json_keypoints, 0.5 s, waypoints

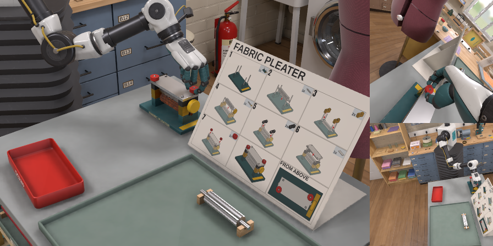R 529 -415 113, 0 0 -100, 74 -68 0, 18, tips 15 32 124, 24 65 125, 6 64 125, -10 40 63, -21 39 57. Base. Camera 429 -1702 786, 5 85 -52, 100 -6 0
{"arm": {"points": [529.4, -414.5, 232.7, 515.3, -401.7, 112.7, 543.3, -427.4, 112.7], "thumb": [15.0, 31.5, 123.5], "index": [24.1, 64.9, 125.0], "middle": [6.3, 64.2, 124.8], "ring": [-10.3, 39.9, 63.5], "little": [-21.2, 39.2, 56.9]}, "base": [0.0, 0.0, 0.000]}

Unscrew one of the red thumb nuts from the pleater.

{"arm": {"points": [528.6, -416.3, 234.8, 517.3, -417.3, 114.7, 540.6, -414.7, 114.8], "thumb": [17.2, 47.4, 118.7], "index": [22.2, 55.6, 122.9], "middle": [6.3, 55.8, 122.0], "ring": [-10.2, 39.9, 58.9], "little": [-21.1, 39.5, 53.9]}, "base": [0.4, 0.2, 0.000]}
